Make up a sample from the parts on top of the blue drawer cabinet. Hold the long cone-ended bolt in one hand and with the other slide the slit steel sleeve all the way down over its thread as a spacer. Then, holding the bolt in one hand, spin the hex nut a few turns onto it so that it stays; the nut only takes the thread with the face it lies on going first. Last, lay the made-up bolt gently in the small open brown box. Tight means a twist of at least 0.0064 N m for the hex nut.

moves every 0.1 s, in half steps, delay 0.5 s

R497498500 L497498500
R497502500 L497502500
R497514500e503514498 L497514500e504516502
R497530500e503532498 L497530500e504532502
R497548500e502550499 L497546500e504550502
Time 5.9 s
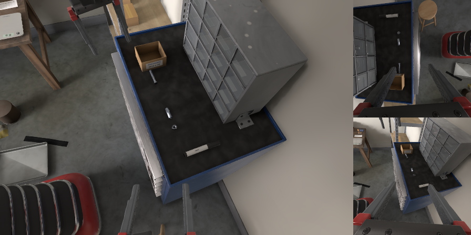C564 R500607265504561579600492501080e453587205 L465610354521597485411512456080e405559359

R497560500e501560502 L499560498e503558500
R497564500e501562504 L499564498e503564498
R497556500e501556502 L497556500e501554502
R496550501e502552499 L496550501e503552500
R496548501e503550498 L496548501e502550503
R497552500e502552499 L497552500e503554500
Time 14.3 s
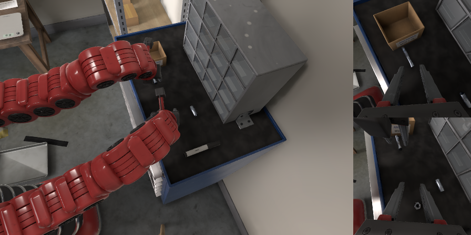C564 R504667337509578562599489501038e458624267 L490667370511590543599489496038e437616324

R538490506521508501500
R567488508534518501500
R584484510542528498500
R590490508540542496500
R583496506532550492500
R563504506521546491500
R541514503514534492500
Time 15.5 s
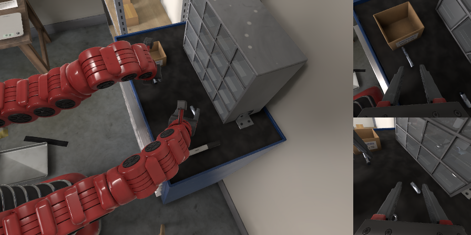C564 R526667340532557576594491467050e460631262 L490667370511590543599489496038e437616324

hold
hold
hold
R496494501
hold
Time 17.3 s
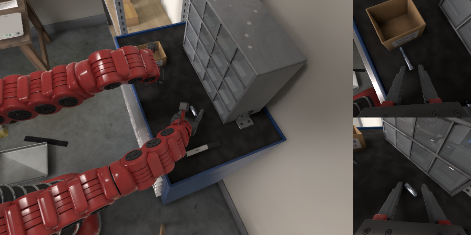C564 R530674343538554575592490461047e461630265 L492675373510590543599490498030e438617325

R496498498500500500460
R496498498500500500460
R496498498499500498466
R493500501
hold
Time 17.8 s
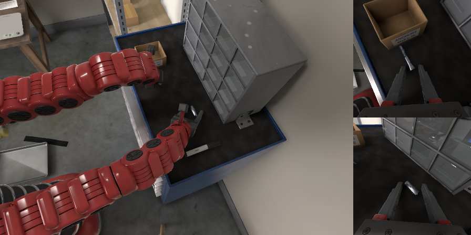C564 R529675343538554575591489461047e461630265 L492676373510589544599490498030e438618325

hold
hold
hold
hold
R493482498499496498500 L501482492506502501500
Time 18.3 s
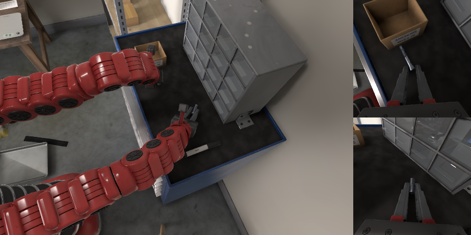C564 R530675343539554575591489461013e461630265 L492676373510589544599490498012e438617325

R492464493498492494500 L504462482513506500500
R490442485494484487500 L507448474524512501500
R486438476492478481500 L510444471535518503500
R485436474491472476500 L510452471541520506500
R486440476491472476500 L510458474543522507500
R485448478490472477500 L510464477544522504500
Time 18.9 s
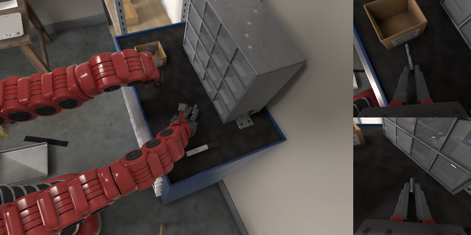C564 R530673343538554575592487462013e461630265 L492674372510588546599490497012e438618323

R488450479488472479500 L508468478544522504500
R484456480487472480500 L505472478544522504500
R484456480487472480500 L505472478544522504500
R484456480487474480500 L505472478544522504500
R485456478488474479500 L504476479545520505500
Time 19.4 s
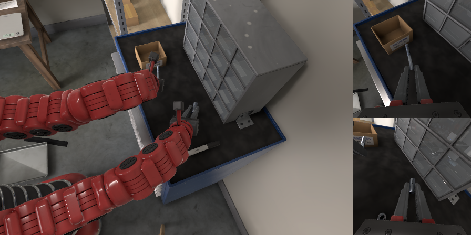C564 R527660338534554577593470480013e460630260 L495664366516573566598497480012e436625308

R484458480487474480500 L504476479545520505500
R484460480488474481500 L501478476544522504500
R485460481486476483500 L500480477544522504500
R484462480486476483500 L500478477544522504500
R485464481486478483500 L501478476544520504500
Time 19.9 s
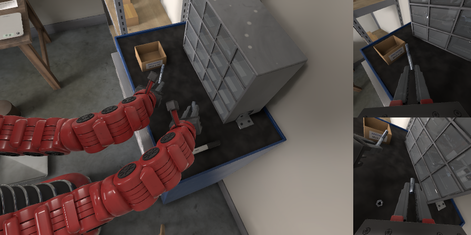C564 R525652333528556578589455501013e463625257 L496659361526550582593509465012e430637297

R484466480486478486500 L499480476544520504500
R482466481486478486500 L500478477544522504500
R484466482486478486500 L499482476543522507500
R484466482486476486500 L497480477543522507500
R484468482486478486500 L497480474543520507500
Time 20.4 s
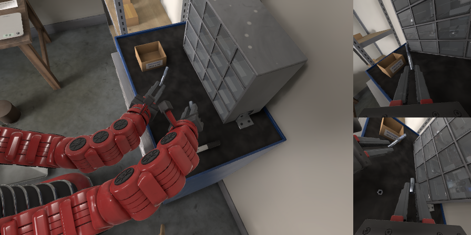C564 R522644329522561576580444522013e465619254 L497655356539523589586526456012e422650293

R484468482486478488500 L497482474542520505500
R481470482486478488500 L497480474542520505500e461542521
R482472484486478488500 L497484474542522505500
R482470484486480488500 L496482475543522507500
R480472485487480490500 L495480474545522505500
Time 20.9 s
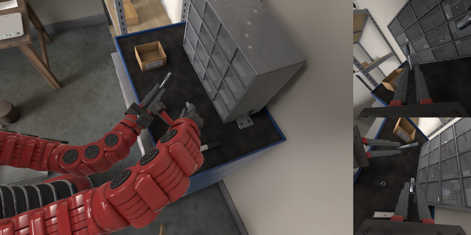C564 R519637324517566573568439540013e467611252 L498651350553497585577544454012e412661295

R480472485485480491500 L495480471543522507500
R480474485485480491500 L495478471542522505500
R479476486485480491500 L495480471542522505500
R477478487487480493500 L494482469542522505500
R479476489487478493500e505448496 L492480471543520507500
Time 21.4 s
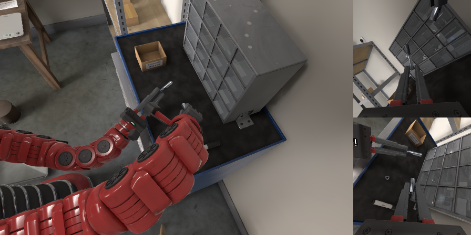C564 R515632321512572568555438556013e468603252 L497648344566475571567562459012e402669301

R479478489487480493500e502442493 L491482469542520508500
R477482490487480493500 L492480468541520506500
R476488496489484496500 L493482472535518506500
R478494502492488496500e497464500 L494488482525514503500e490492533
R484500502 L495490491514508502500
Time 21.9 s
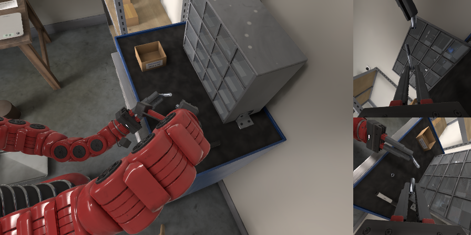C564 R511627318507578562543441568013e468597252 L497644339576460551559575470012e396672310

hold
hold
hold
hold
R496500495503502500500
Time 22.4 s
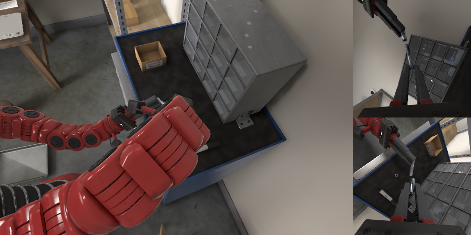C564 R507625317503583556531446578013e468586251 L496641333583453528553583484012e389671322

R495502491507504499500e498522484 Le503502498
R494504487510508500500e496532475 Le502502499
R496504488510508500500e496532475
R495502494e496516482
R493500501e500504490
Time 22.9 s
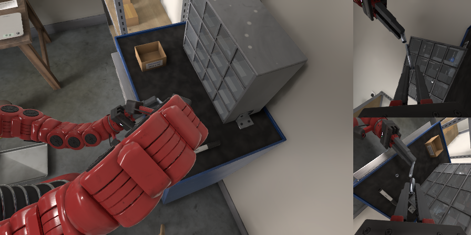C564 R507625317503583556531446578013e468587251 L496641333584453528552584484012e389671322

R492502503e501496494
hold
hold
hold
hold
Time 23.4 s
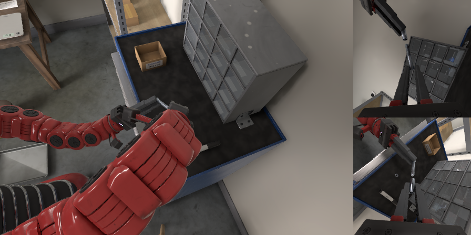C564 R506626315506579560535442573013e466593247 L496641333584453528552584484012e389671322

hold
hold
R497498500
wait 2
R497500500502502499500
R497502502e498500497
R495502504e499498496
R494502505e499488493
R494502505e500486490
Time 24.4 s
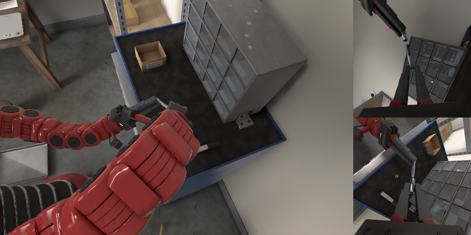C564 R506627315506579560535442573013e466593247 L496641333584453528552584484012e389672322

R494502505e500484490
R495500504e498482494
R494498502e499486493 Le504500499
R495500504e501488494 Le503502500
R496500501e500492497
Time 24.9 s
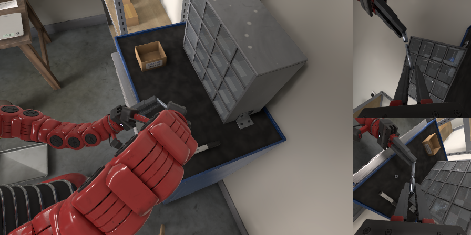C564 R506628316507579561535441573013e465592246 L496641333584453528552584484012e389672322

R494502502
R494500502
R494500505
R492500506
R492502506
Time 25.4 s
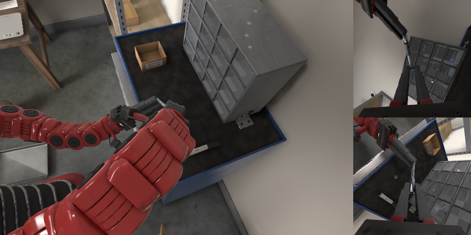C564 R505628317507579561535441573013e464589244 L496641333584453528552584484012e389671322

R497496500 L497496500
R498496497 L499496498
hold
hold
hold
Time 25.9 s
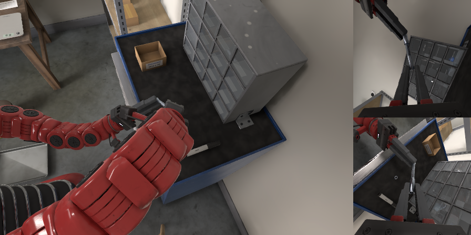C564 R505629317508579561535441573013e464589245 L495642333584453528552584484012e389671322

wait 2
R497496500
R499494498
hold
R497496500
R496498501
R495500504
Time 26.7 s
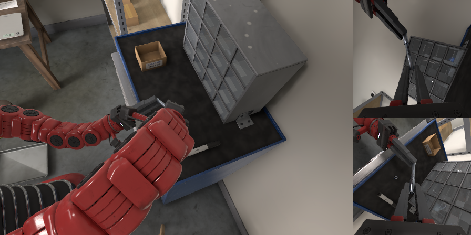C564 R505628317507579561535441573013e464589244 L496642333584453528552584484012e389671322

R495500504
R495502504
R495502504
R495502504
R494500505
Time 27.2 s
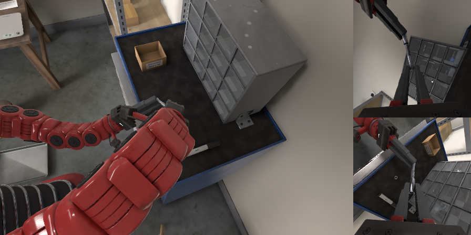C564 R505628317507579561535441573013e464589244 L496642333584453528552584484012e389671322

R494500505
R494500502
hold
hold
R494502505
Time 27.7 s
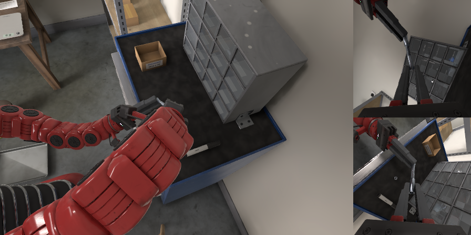C564 R504629318507579561535441573013e464590245 L496642333584453528552584484012e389671322

R488508514
R483516524
R481520528
R478522530
R478522527
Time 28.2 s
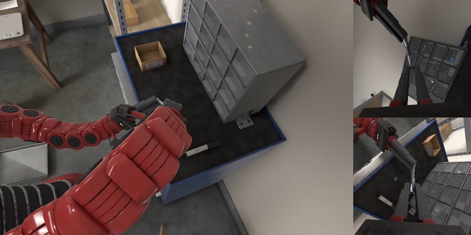C564 R504630319507579561535441573013e463590245 L496642333584453528552584484012e389671322

R480520523
R482516519
R487510516
R492506509
hold
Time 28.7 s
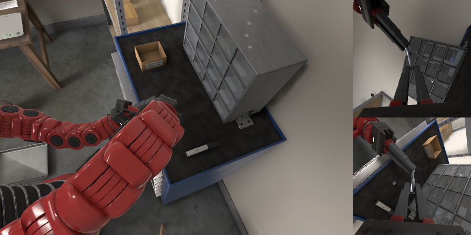C564 R501634324507579561535441573013e462592248 L496642333584453528552584484012e389671322

hold
hold
R496500501500500500517
hold
hold
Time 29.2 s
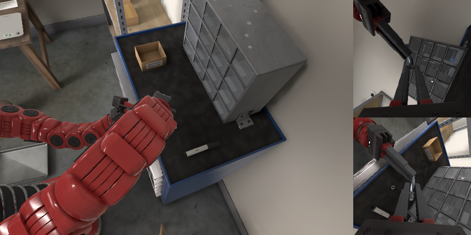C564 R498637328507579561535441573013e460594251 L496642333584453528552584484012e389671322

hold
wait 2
R498492497
R497484490
R495474481
R495466474
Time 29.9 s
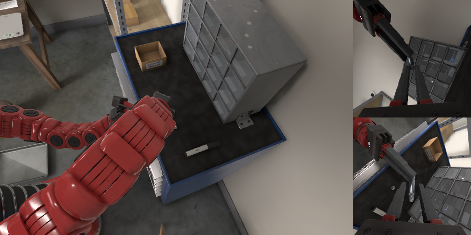C564 R498637328507579561535441573030e460594251 L496642333584453528552584484012e389671322

R490464467507492502500 L494496499
R482472461518476506500 L492498503
R477492457529458508500e538552445 L488498507
R473516463539444507500e549562439 L486498508
R476530470546440500500e552570444 L483498511
R481538476547438491500 L481498512
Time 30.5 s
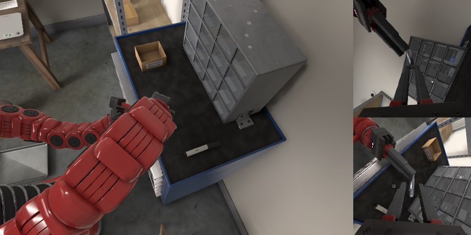C564 R498632324507579561535440572030e459593248 L495641333584453528552584484012e389671322

R486544483545442480500 L480498516
R493550491542446467500 L478498515
R503552498536452452500 L478496515
R511556504525456442500 L478496515
R519556508514462433500 L478496515
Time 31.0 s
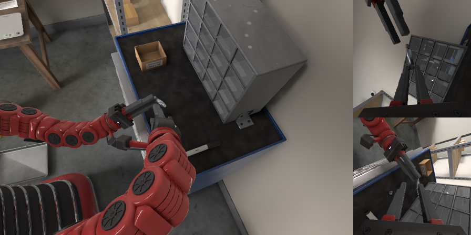C564 R493635316479559578510422562030e468607237 L493642335584453528552584484012e386672325

R523554513504468428500 L478498515
R527554515495474425500 L480500513
R530552519486476424500 L481500512
R535548521477480426500 L483498511
R536546523473482427500 L485498510
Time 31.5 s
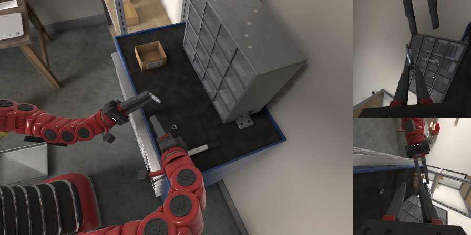C564 R494646316466548581468413538030e473613236 L489642338584453528552584484012e383672328

R539544523467484429500 L485496510
R540544525464484432500 L486496508
R539540523464486439500 L488496507
R530536519470490452500 L491496505
R519528511478494469500 L494496502
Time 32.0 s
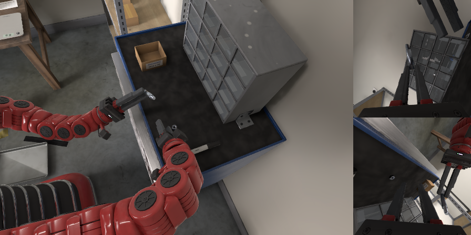C564 R502659320485570569418452531030e469617249 L485642341584453528552584484012e378672331

R511514504488498481500
hold
hold
hold
hold
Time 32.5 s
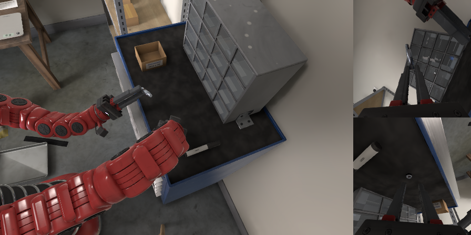C564 R509668325510585551404495527030e461621264 L483642343584453528552584484012e377671333

hold
hold
R500496500
hold
hold
hold
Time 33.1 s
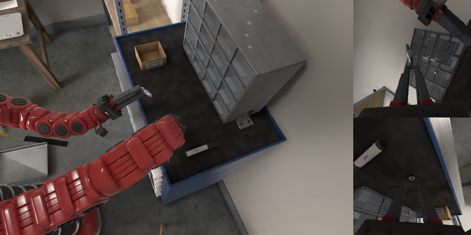C564 R510669325514586549404500527030e460622265 L483642343584453528552584484012e377671333

R500510503500494500500
R502524506500488500500
R502534506500486500500
R498536504498488501500
R498526501500494500500
R497518500
R499510498
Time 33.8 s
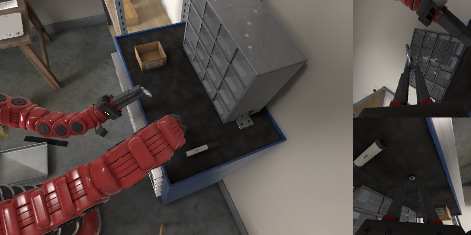C564 R511670326513586550403500525030e461621266 L483642342584453528552584484012e377671333

hold
hold
R499502498500500500470
hold
hold
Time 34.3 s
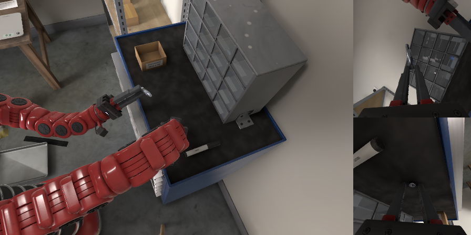C564 R511676326509586550402500519030e462621266 L483642343584453528552584484012e377671333

hold
hold
hold
hold
hold
R493478501507498502500 L497500500500502500500
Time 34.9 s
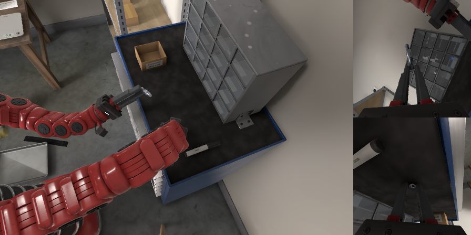C564 R511676326510586550402500519017e462621265 L483642342584453528552584484012e377671333

R486454501517498505500 L498500501500504500500
R477428500533494510500 L497502502499508498500
R464420500544492514500 L495504504497512500500
R462416500554488513500 L495508507497516500500
R457416501556486512500 L496510508497516500500
R454418503557484511500 L496508508497516500500
R452420504557482508500 L498508507497516500500
